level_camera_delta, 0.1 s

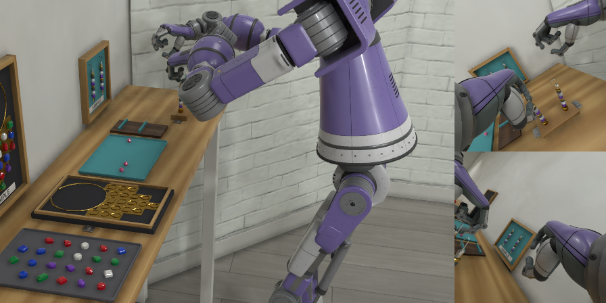R -192 574 1856, -56 72 -40, -60 -69 -41, 10, tips 17 29 106, 18 65 108, 6 43 74, -10 40 66. L -115 620 1720, -13 97 19, 94 18 -30, 0, tips 18 -36 106, 19 -54 107, 7 -45 63, -10 -43 56. Base. Camera 729, 2 44 90, 100 -4 0

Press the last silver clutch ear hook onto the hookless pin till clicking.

R499499501500500500501t500500500m500500500r500500501 L500499500499500500500t500492497i501509496m500499499r500500500 B500500500
